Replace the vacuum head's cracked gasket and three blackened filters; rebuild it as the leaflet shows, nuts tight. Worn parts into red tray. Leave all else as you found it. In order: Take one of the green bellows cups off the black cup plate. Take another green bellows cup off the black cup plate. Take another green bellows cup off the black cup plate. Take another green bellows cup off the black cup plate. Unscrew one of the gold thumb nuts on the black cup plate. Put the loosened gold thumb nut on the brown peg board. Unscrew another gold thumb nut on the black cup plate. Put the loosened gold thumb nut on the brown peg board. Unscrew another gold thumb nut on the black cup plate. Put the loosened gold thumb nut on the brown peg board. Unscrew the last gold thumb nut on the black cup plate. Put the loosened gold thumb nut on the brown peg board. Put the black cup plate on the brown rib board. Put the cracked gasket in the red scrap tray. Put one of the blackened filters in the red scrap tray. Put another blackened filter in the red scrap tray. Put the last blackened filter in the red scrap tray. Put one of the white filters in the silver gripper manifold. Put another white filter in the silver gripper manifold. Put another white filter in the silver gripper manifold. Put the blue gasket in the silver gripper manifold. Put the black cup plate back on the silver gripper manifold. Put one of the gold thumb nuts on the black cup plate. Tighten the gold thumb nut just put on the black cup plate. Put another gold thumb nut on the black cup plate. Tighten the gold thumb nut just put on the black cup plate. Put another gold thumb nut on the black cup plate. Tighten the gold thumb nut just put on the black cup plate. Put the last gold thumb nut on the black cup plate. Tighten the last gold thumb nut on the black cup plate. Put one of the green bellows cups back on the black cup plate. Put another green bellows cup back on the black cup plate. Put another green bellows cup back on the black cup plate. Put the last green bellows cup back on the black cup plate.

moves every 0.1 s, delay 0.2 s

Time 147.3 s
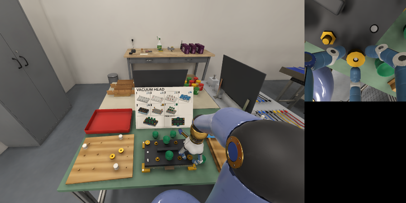C535 R550651333500600500599500487036t500474646i522513646m477513646e538537270 E497536

R500500500500534500500
R500499500500512500500
hold
hold
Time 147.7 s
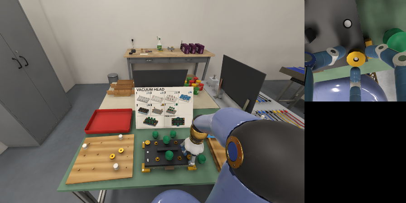C535 R550651333500600500573500431036t500474646i522513646m477513646e538537270 E497536

Rt500502500i498499500m501499500
Rt500504500i496498500m503498500
hold
Rt500504500i496498500m503498500
Rt500504500i496498500m503498500
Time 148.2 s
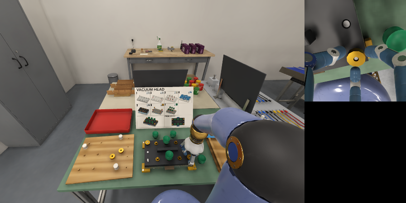C535 R550651333500600500572500431031t500477646i520512646m479512646e538537270 E497536

Ri500499500m503498500
Rt500499501i501500500m503498501
Rt500501499i497498498m502499499
Rt500506497i490494495m507496496
Rt500508496i489494495m508496495
